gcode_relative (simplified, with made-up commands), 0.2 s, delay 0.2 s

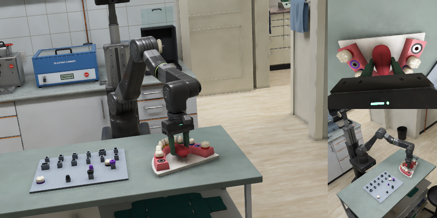R 691 205 929, 0 0 -100, 38 -93 0, 47. Base. Camera 2191 44 1567, -95 7 -30, 10 99 -8

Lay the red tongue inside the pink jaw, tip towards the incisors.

G91 G1 X0.5 Y0.1 Z-3.8 A0.0 B0.0 C0.0 S36.9
